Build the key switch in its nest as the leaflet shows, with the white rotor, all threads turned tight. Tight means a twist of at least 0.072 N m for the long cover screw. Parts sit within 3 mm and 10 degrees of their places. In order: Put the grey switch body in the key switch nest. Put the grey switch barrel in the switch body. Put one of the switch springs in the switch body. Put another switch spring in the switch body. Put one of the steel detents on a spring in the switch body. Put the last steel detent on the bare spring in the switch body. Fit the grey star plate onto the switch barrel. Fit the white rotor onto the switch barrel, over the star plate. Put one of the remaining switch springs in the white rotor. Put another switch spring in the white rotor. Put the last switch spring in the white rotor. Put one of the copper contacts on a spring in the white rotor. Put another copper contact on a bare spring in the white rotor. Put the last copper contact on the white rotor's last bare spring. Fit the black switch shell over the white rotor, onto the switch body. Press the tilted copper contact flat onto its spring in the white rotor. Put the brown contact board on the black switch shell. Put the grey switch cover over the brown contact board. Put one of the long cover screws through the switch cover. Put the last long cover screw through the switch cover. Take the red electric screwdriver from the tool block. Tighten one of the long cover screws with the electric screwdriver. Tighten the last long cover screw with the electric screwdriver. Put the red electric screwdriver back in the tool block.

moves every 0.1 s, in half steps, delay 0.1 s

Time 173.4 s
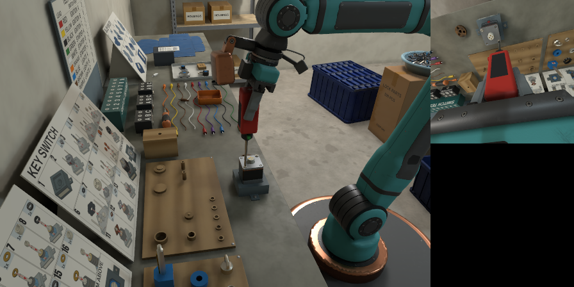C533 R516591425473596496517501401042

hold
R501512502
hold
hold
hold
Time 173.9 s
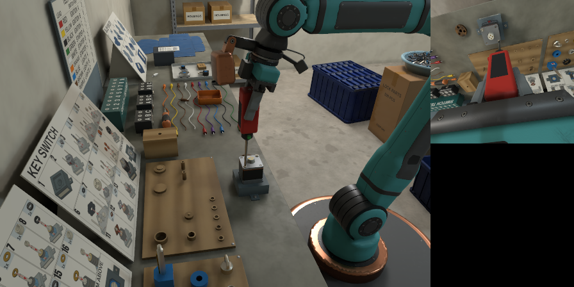C533 R516591425473596496517500402042

R500508500499502498500
R500504500499500498500
R500500500
R500496500501498498500
R502482501
R496468505501500498500
R474458524
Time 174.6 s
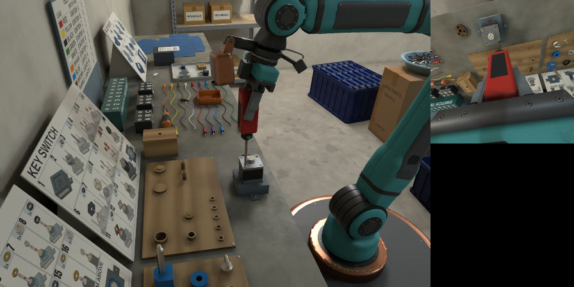C533 R516591425474596495518500402042

R444462546
R415476568
R399488580500502500500
R392494587
R392496589
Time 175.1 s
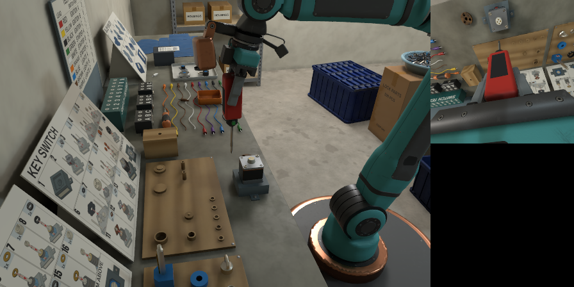C533 R502585436475597495518500402042

R392496589
R392496589
R392496589501502502500
R392498589
R392498589
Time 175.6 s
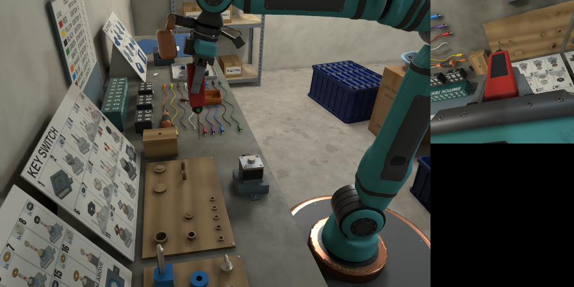C533 R479585454475597495517499401042

R392498587500502500500
R392496587
R398500582
R419514567502502501500
R444528546
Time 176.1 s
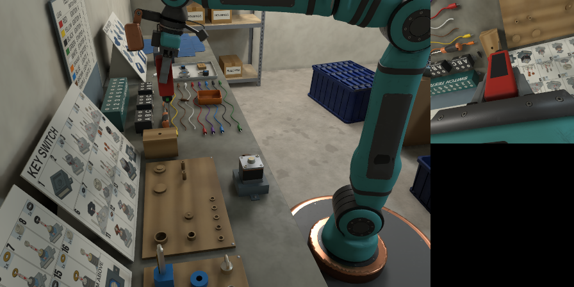C533 R457586471475597495516499401042

R474526524
hold
hold
R502496499
hold
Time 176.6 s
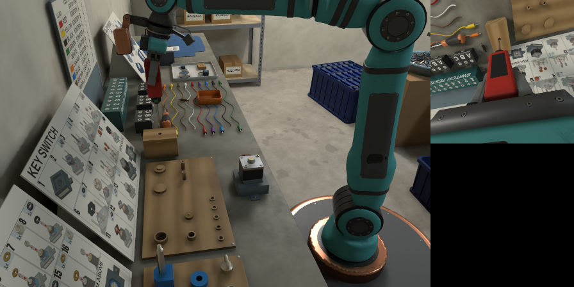C533 R452590476475597496515500401042

hold
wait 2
R505494497
R506494495
hold
hold
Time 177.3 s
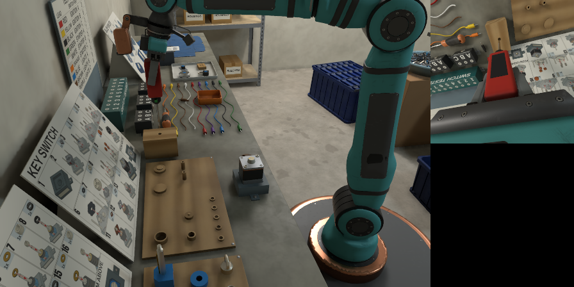C533 R452590476475597496515500401042

hold
hold
R502512499
R501526498499500502500
R501536498
R501536498
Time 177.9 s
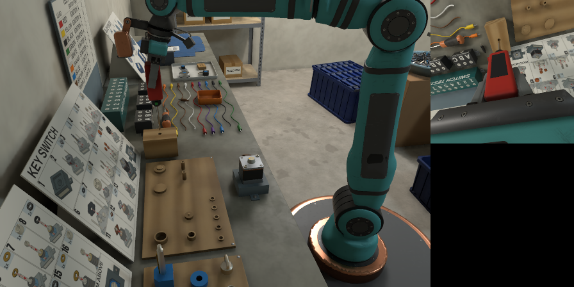C533 R451594475474597496515500401042

R502542499
R502552499
R502562499
R502566499
R502556499
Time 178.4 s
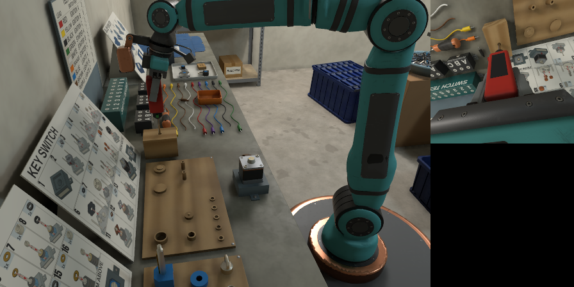C533 R451605475474597496515500401042

R502540499
R502522499
hold
hold
hold
R502500501500500500524
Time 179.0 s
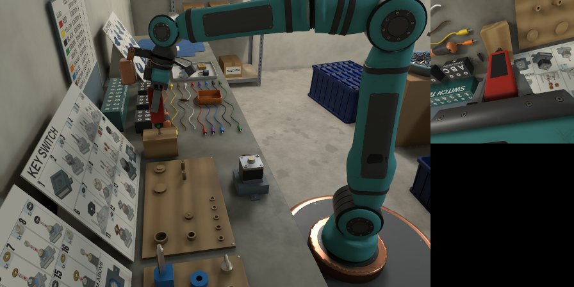C533 R451611475474597496515500401042

hold
hold
hold
R502480499
R502454499
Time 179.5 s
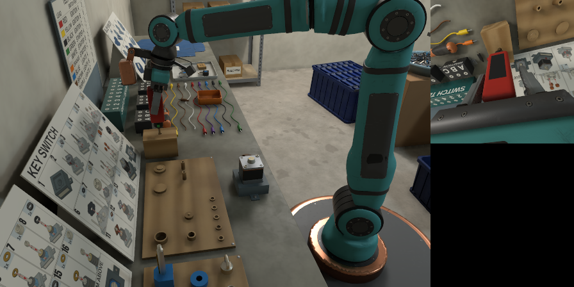C533 R451611475474597496515500401066

R502424499
R502402499
R513392500
R529392502
R548410506
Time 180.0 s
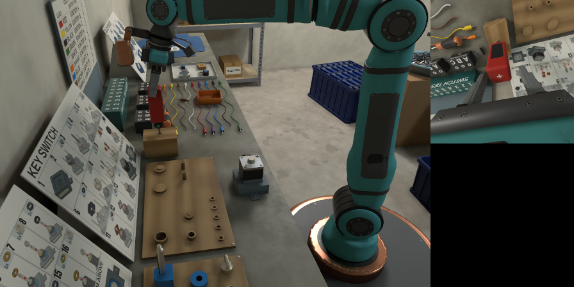C533 R452593476474597496515500401066

R568442510
R564474509
R544490505
hold
R506498500
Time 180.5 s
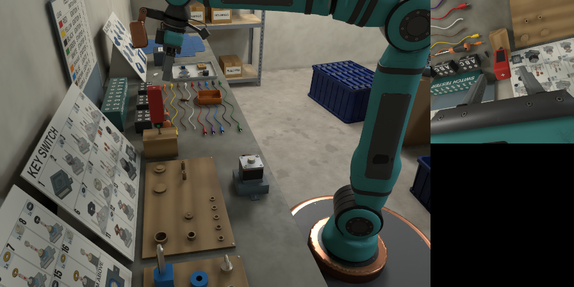C533 R462586477474596496515500401066

hold
hold
hold
hold
hold
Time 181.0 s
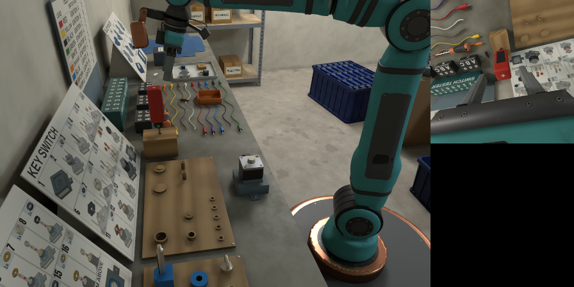C533 R463586477474597496515500401066

hold
hold
hold
hold
hold
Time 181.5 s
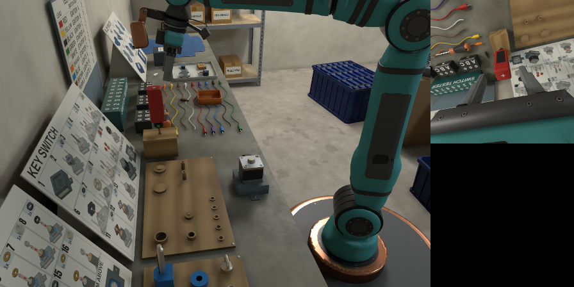C533 R463586477474597496515500401066

done
